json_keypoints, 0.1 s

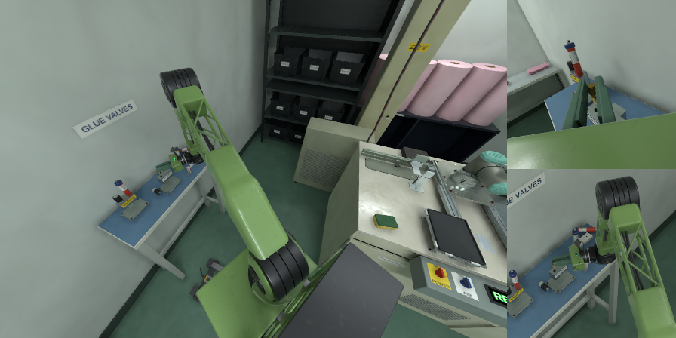R 867 130 175, 19 98 -2, 98 -19 1, 14. Base. Camera 1 143 877, 52 -45 -73, -65 -76 0
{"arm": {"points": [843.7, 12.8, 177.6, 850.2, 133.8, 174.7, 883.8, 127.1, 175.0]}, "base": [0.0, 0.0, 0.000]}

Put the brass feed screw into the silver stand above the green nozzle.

{"arm": {"points": [840.8, 15.7, 161.9, 850.3, 136.3, 161.6, 880.2, 130.1, 161.6]}, "base": [-0.1, 0.1, 0.000]}
